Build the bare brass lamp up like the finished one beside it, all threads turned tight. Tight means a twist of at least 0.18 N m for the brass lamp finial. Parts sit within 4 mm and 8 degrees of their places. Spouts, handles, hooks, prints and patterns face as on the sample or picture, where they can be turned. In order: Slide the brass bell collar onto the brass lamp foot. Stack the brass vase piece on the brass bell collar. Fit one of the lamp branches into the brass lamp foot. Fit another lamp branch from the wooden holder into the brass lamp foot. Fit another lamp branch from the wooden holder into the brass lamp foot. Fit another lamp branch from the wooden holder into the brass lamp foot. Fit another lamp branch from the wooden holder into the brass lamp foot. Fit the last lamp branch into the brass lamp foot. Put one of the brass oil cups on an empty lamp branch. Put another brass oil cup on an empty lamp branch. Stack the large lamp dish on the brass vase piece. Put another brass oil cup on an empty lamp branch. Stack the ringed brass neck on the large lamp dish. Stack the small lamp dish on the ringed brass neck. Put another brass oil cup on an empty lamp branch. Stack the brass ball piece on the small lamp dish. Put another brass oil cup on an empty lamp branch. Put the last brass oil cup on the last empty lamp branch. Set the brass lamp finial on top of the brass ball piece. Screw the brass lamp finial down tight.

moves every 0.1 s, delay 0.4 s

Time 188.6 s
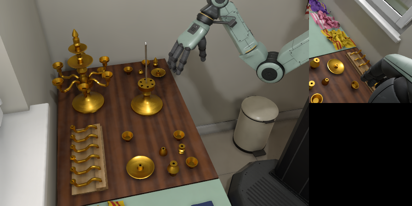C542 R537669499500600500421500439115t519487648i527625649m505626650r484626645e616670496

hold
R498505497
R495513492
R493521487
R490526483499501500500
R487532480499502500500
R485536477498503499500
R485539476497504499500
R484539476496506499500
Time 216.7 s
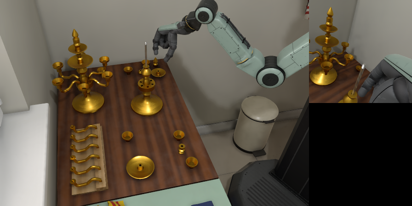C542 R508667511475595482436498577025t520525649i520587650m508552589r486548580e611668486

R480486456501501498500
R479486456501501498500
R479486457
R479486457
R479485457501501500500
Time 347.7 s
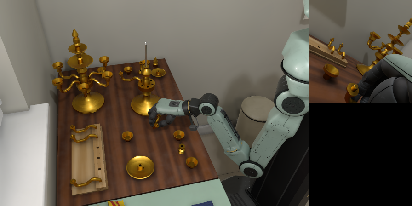C542 R504738482460591514414458528006t520542648i531567650m508568650r487552567e609761448

R500497500
R500493500e499494500
R500490500e501489499
R501488499e501487499
R501485499e500485500
R500481500t504525491i497486495e500482500
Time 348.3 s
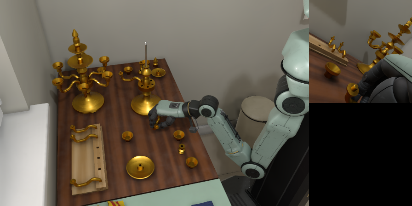C542 R504737483460591514414458528006t520543648i531567650m508568650r487552567e609760449

R500478500e499479500
R500476500e497479501
R500474500e494479502
R500477500e497480501
R500479500e499480500
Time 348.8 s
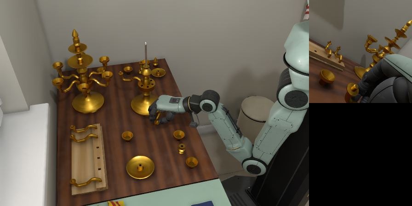C542 R504728482460591514414458528006t520542648i531567650m508568650r487552567e609751449

R500480500e500480500
R500479500e500480500
R500479500e500480500
R501479500e500480500
R501480500e501480500
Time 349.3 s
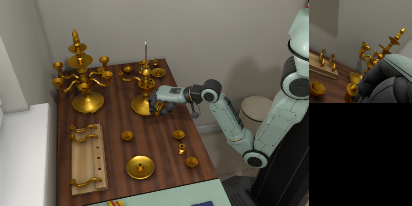C542 R504715482460591514414458528006t520542649i531567650m508568650r487552567e607739449

R500480500e500480500
R500480500e500480500
R500481500e501480500
R500479500e500480500
R500479500e500480500
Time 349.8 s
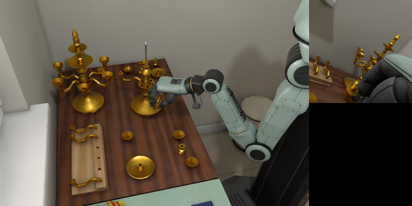C542 R504704482460591514414458528006t520542649i531567650m508568650r487552567e607728449

R500478500e499480500
R500479500e499480500
R500480500e500480500
R501481499e501480499
R501480499e501480499
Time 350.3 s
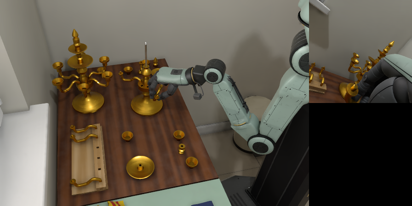C542 R504693483460591514414458528006t520542649i531567650m508568650r487552567e607717449

R500478500e499480500
R500479500e499480500
R500480500e500480500
R500479500e500480500
R500480500e500480500
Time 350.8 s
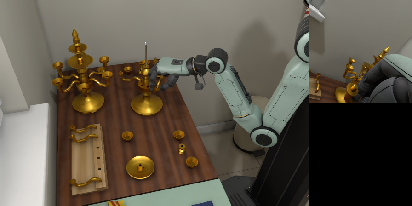C542 R504681482460591514414458528006t520542649i531567650m508568650r487552567e607705449

R500479500e500480500
R501479500e500479500
R501479500e500480500
R500481500e500480500
R500479500e499480500
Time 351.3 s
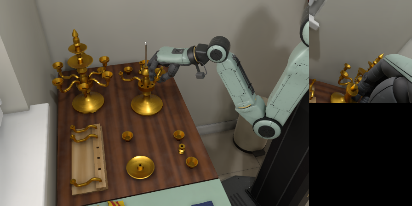C542 R504670482460591514414458528006t520542649i531567650m508568650r487552567e607694449

R500479500e500480500
R500479500e500480500
R500480500e500480500
R500480500e500480500
R500480500e501480500
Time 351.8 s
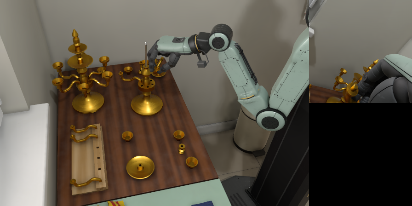C542 R504659482460591514414458528006t520542649i531567650m508568650r487552567e607683449

R501479499e500479500
R501479499e500480500
R500481500e501480500
R500483500e503480498
R500487500e505483498
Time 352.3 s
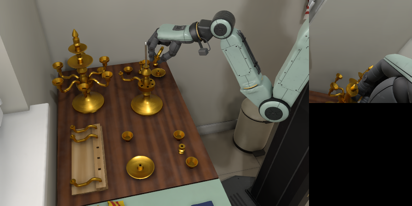C542 R504648483460591514414458528006t520542649i531567650m508568650r487552567e608671449

R501491500e503488499
R501494500e501494500
R500496500
hold
hold
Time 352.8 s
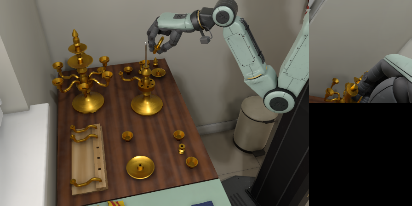C542 R504639482460591514414458528006t520542649i531567650m508568650r487552567e609662448

hold
R502511506i497485494m499490496
R504524513501499500500
R506533518501498499500
R507538521502496499500
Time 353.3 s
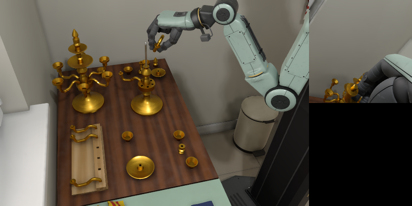C542 R504638483460591514414458528006t520542649i531567650m508568650r487552567e609661448

R507543522502493498500
R507545523503491498500
R507545524504489498500
R507545523505487497500
R507543522505486496500
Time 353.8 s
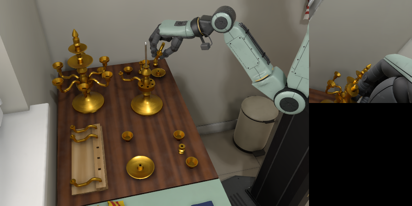C542 R506654491461591514412459522006t520542649i532567650m508568650r487552567e619662444

R506541521505484496500
R506537519505483497500
R506534517505483496500
R505530516505483496500
R505526515504483496500
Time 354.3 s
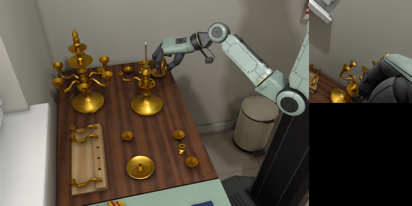C542 R510680504463592511407463497006t520542649i532567650m508568650r487552567e617662446

R505524513504483496500
R504522512504482496500
R503518511503482496500
R503515510502483496500
R503513509503483495500
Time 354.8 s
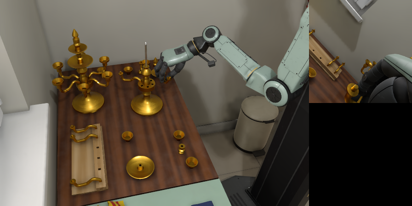C542 R513698513465593507412470463006t520542649i532567650m508568650r487552567e608660458

R502511508503483495500
R501508506502483494500
R501506505502483493500
R500502505502483493500
R499500504502484493500
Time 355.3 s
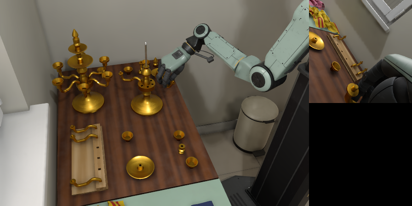C542 R515708518470595502428479434006t520542649i532567650m508568650r487552567e599656473

R498497503502485492500
R498495501502485491500
R497492500502486491500t505525490i496485493m499490494
R497492499502489491500
R497495499502492493500
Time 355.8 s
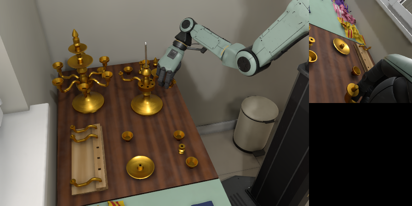C542 R515710521482598498451489413006t520542649i532567650m508568650r487552567e587648485

R498498499502495495500
R499498499501497497500
hold
hold
R500500500500500500500
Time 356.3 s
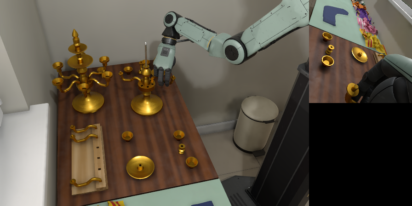C542 R514708521498600500470499405006t520543648i531567650m508568649r487552567e577642489

hold
hold
R499501499501501499500
R499503499501502498500
R500503499
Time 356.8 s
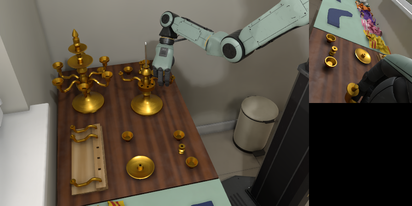C542 R514708521500600500472500404006t520543648i531567650m508568649r487552567e576642489

R500502499
R501502499
R501502500
R500502500
hold
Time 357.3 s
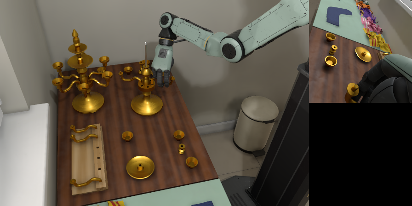C542 R514709520502600501470501405006t520543648i531567650m508568649r487552567e576642489

R500500500
hold
hold
R501503499500501501500
R501506499501500503500
R501507499
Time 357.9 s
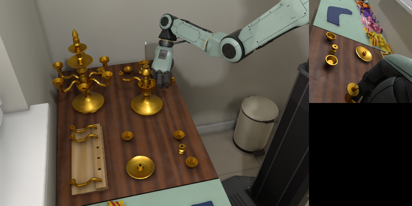C542 R514710520502600501470501405006t520543648i531567650m508568649r487552567e576641489

R501506499
R500505500
R500504500
hold
hold
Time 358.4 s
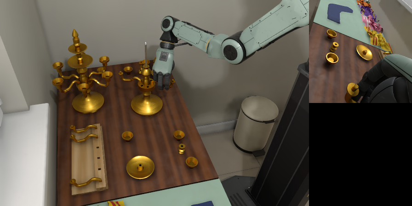C542 R514713520499600502470501405006t520543648i531567650m508568649r487552567e577643488

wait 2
R500500500t503519494i498489496m500493497
Rt501506498i499496499m500498499
Rt500499500i500501500m500501500
hold
Ri500501500m500501500
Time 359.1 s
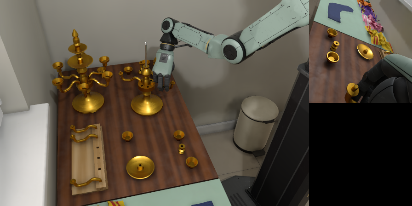C542 R514714520499600502470501405006t520543648i531567650m508568649r487552567e577642489

R500498500t500500499
R500496500t500498500i500503500m500503500
R500495500500501500500t500493500i500509500m500507500r500498503
R500494500500502503500t500494501i500507500r500497507
R501492501500504506500t500497500r500497508
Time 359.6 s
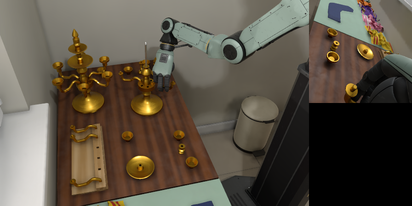C542 R514714520499600502470501405010t520540649i531570650m508570650r487552567e577642489

R501492501500506509500r500499507
R500494500501507511500r500499505
R499493499501508513500
R498492497501510515500r500500502
R497490494502511515500
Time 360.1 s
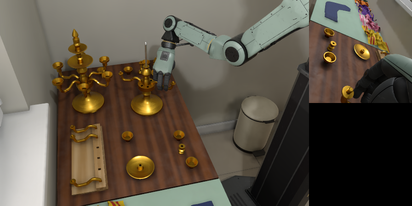C542 R514711521493600502466499406023t520535649i531577650m508577650r487549575e582646486

R496488492502511514500
R493485489502512513500
R491482485501513512500
R488475479501514511500
R486469474500515510500
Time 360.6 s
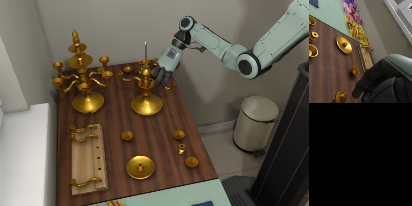C542 R512706519468594508451490414023t520535648i531577650m508577650r487548579e595654475

R484465470498514508500
R483463468497513506500
R483462469496511504500
R483462469495510503500
R483462469494509502500
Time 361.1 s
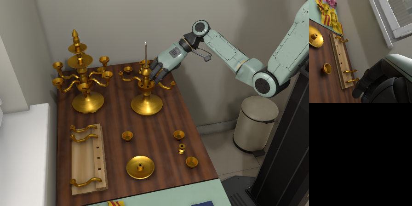C542 R505692509453586519432479429023t520535648i531577650m508577650r487549579e606660458

R484462469494507501500
R485461469494506501500
R485461469493506501500
R484461470492506500500
R484460470492505500500
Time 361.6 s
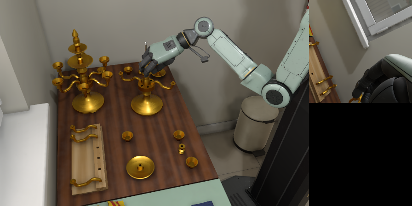C542 R496670491454586521421470447023t520535648i531577650m508577650r487549579e608661452

R485461470493504500500
R485461470493504500500
R485460470493504500500
R485460470493503500500
R485460470494503500500
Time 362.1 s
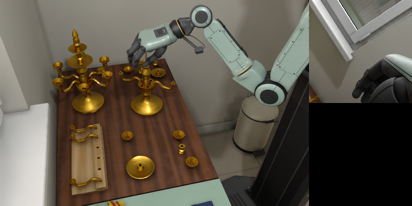C542 R488648474456588515415464461023t520535648i531577650m508577650r487549579e598659454

R485460471494503500500
R485461471494502500500
R485460470495501500500
R485460470495501500500
R485460471495502500500
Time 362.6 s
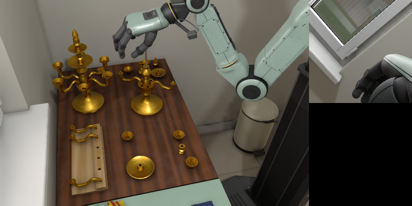C542 R480626456457590507412461472023t520535648i531577650m508577650r487549579e577653454

R485460471496502500500
R485460470497501500500
R485460470497500500500
R485460471497500500500
R485461472
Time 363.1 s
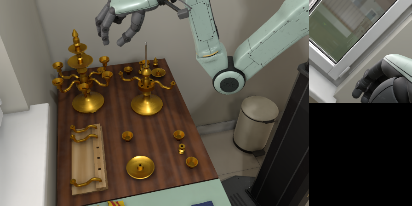C542 R472604439458591500411459479023t520535648i531577650m508577650r487549579e555640447

R486464473499501501500
R488469477
R491475482499500500500
R495486490
hold
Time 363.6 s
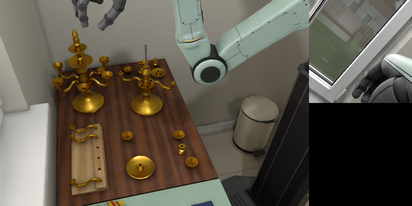C542 R464582423459591496411459482023t520535648i531577650m508577650r487549579e537622436

R500499501500500501500
hold
hold
R500502500
R500505500e500505501
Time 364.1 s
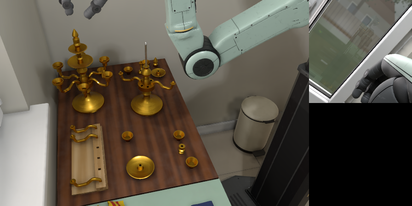C542 R460573416459591496411459483023t520535648i531577650m508577650r487549579e533616432

R500508500e500508500
R500511500e500511500
R500514500e500514500
R500517500e499517500
R500519500e499520500
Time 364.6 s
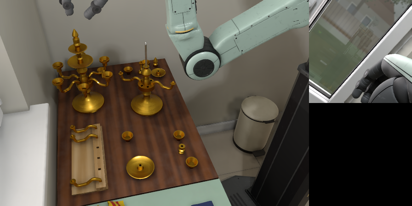C542 R461574416458591496411458482023t520535648i531577650m508577650r487549579e534618432

R500522500e500522500
R500525500e502524500
R500526500e503525501
R500522500e501522500
R500521500e500521500
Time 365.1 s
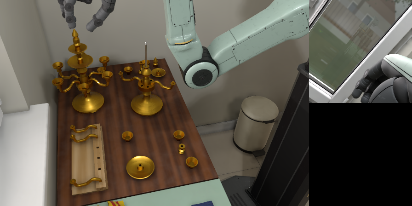C542 R460584416458591496411458482023t520535648i531577650m508577650r487549579e534628432

R500522500e501522500
R500520500e500520500
R500519500e499519500
R500520500e500520500
R500519500e500519500
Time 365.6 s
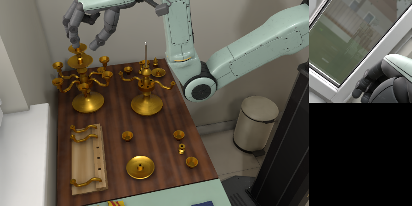C542 R460597416458591496411458482023t520535648i531577650m508577650r487549579e535641432

R501518500e500518500
R501518500e500518500
R500519500e500519500
R500519500e499519500
R500520500e500520500
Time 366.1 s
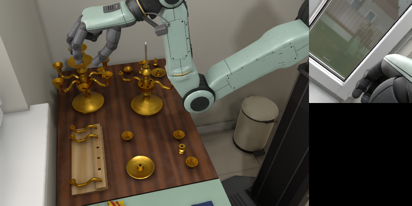C542 R460608416458591496411458482023t520535648i531577650m508577650r487549579e534652432

R500520500e500520500
R500520500e500520500
R500519500e499519500
R500520500e500520500
R500520500e500520500
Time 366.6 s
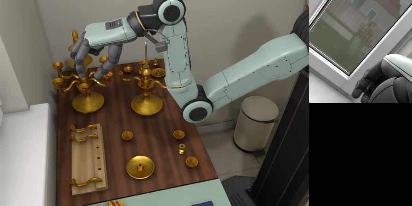C542 R460619416458591496411458482023t520535648i531577650m508577650r487549579e535663432

R500520500e500520500
R500519500e499519500
R500520500e500520500
R500520500e500520500
R500520500e500520500
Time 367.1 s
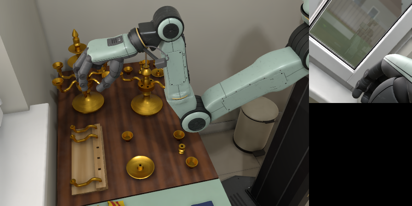C542 R460630416458591496411458482023t520535648i531577650m508577650r487549579e534674432

R500520500e500520500
R500519500e500519500
R501519500e500519500
R501520500e500520500
R500520500e499520500
